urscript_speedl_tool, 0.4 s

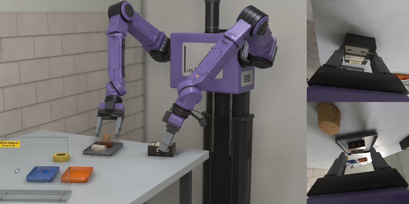R -174 439 1871, -12 71 -70, 99 0 -17, 66. L 40 460 1766, -41 91 7, -18 0 -98, 70. Camera 494, 0 17 99, 100 0 0

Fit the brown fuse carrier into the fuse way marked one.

speedl(in_tool([0.008, -0.001, 0.028, 0.00, 0.00, -0.01]), a=5) # right
rq_move(77) # right
speedl(in_tool([0.000, 0.000, 0.000, 0.00, 0.00, 0.00]), a=5) # left
rq_move(94) # left
